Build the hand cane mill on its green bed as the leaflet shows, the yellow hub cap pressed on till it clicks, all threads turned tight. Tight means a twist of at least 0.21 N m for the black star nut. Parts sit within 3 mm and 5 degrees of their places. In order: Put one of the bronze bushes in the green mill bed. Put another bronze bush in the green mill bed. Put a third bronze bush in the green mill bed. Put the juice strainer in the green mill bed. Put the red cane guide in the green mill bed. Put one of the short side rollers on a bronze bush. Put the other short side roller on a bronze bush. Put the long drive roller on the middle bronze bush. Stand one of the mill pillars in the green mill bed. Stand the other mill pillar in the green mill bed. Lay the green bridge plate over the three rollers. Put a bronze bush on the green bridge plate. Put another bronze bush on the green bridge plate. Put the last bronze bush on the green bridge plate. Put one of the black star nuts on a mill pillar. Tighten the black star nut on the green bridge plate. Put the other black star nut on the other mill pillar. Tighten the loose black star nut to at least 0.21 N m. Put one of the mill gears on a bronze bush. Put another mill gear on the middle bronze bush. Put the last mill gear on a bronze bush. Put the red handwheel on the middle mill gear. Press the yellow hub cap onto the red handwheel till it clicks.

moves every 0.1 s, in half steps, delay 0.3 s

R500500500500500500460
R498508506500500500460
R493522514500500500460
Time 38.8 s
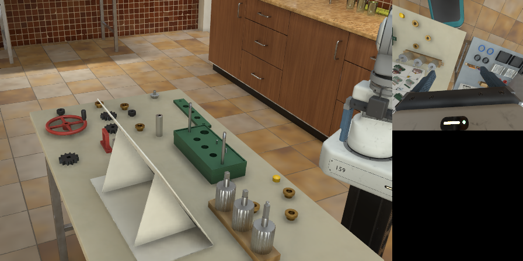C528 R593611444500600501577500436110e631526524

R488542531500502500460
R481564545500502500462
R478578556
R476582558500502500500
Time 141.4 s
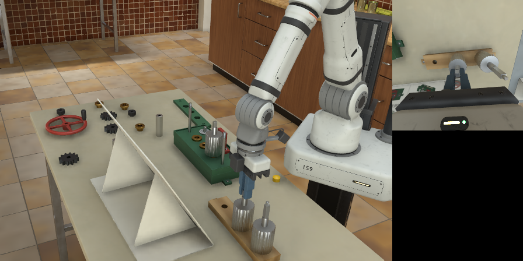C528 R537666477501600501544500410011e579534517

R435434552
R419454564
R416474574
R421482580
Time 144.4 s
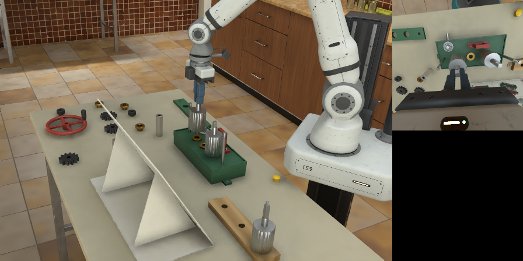C528 R507648578501600500545499411011e577531558

R500502500
R500510500
R500512498
R502506498
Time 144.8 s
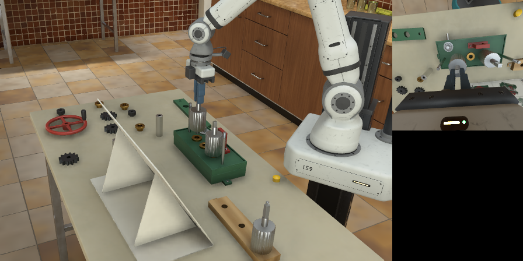C528 R508648578501600500545499411011e577531558

R502502500
R502500500
hold
hold
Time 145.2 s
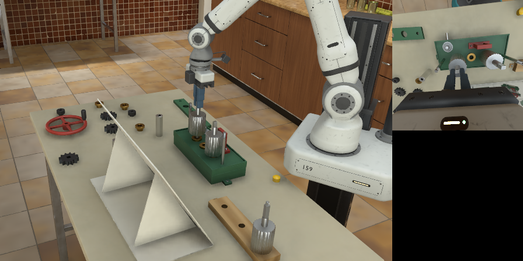C528 R508652578501600500545499411011e575532558

hold
hold
R500500500
R500508500
R502510500
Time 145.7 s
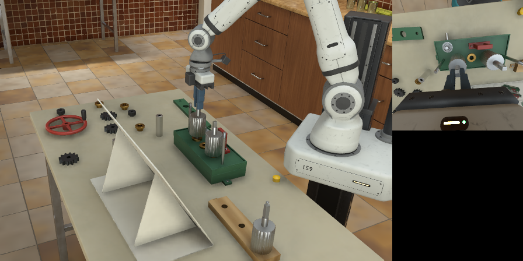C528 R508653578501600500545499411011e574532558

R502506500
hold
hold
R500502500500500500510
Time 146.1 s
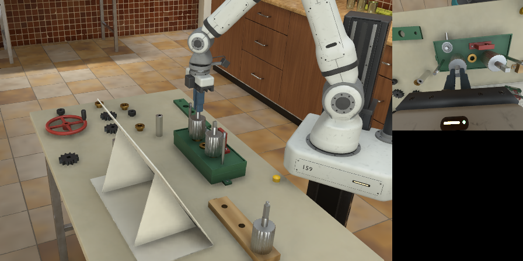C528 R507655578501600500545499411011e572533559

R500502500500500500508
hold
hold
hold
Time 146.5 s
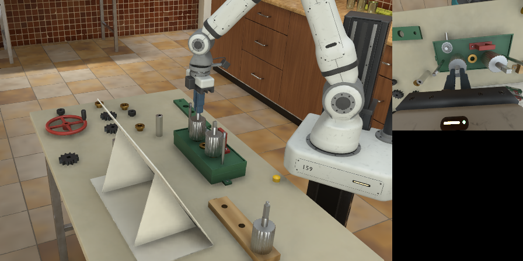C528 R508656578501600500545500411011e572533559

hold
R500482498500500500509
R503464494
R509450475
R517448450
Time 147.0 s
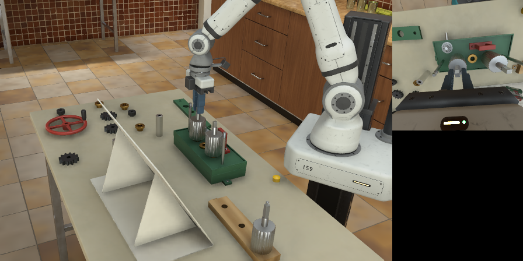C528 R508656578501600500545500411019e572533559

R524462423
R533482404
R534494396
R534498396
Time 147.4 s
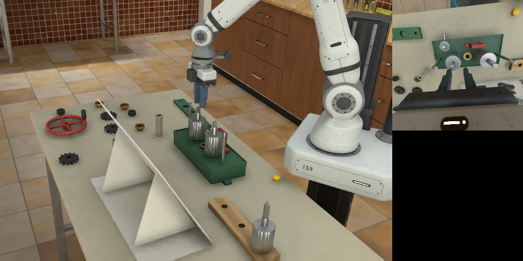C528 R509647573500600500545500411028e579530555

R534500396498502500500
R534502394
R534502394
R534502394
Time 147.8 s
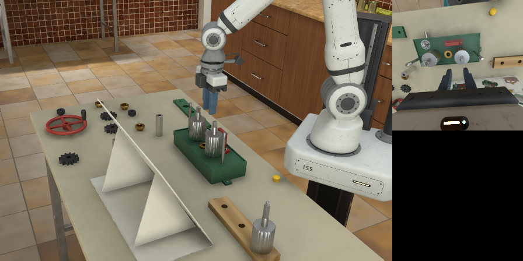C528 R516645552500600501545500411028e588527548

R534504396
R534504394498502500500
R534504394
R534504394
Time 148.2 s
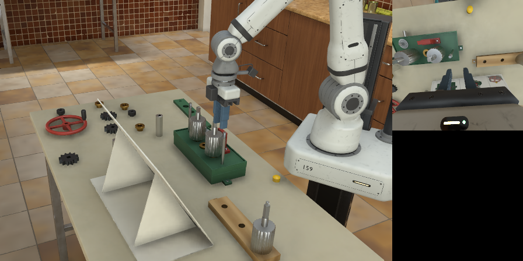C528 R523645530500600501544501410028e593526543

R534504394
R532504393
R534506394498502498500
R534504394
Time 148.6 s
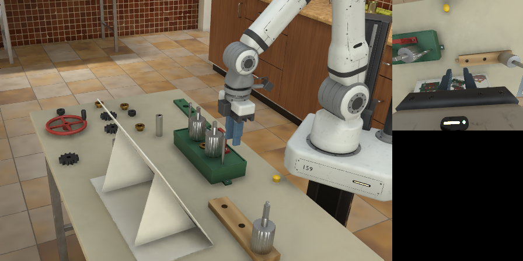C528 R531646508500600501543501410028e594526538

R534504394
R532504393
R532506395
R531506403
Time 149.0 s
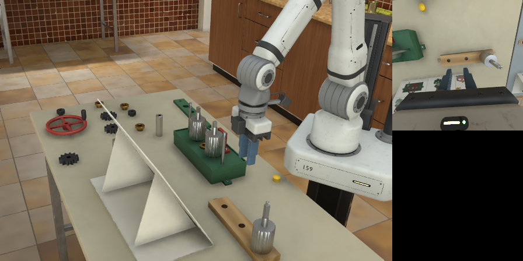C528 R538647485501600501542501409028e592527530

R524504423
R515502448498502500500
R508500473
hold
